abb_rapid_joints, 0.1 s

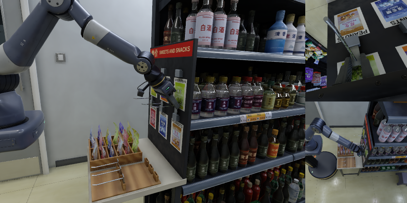R joints 18 50 69 28 26 -41, 716 -166 1037, 64 1 -77, -1 100 0, 21. Torso joints 583. Camera 370 -758 1203, 37 90 -22, 93 -37 3
MoveAbsJ [18.2,49.7,68.9,28.5,26.1,-40.5], vmax, fine, tool0;
g_MoveTo 21.0;
Set_torso [582.6];

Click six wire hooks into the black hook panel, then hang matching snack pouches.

MoveAbsJ [18.2,51.0,69.4,30.4,24.4,-42.6], vmax, fine, tool0;
g_MoveTo 12.0;
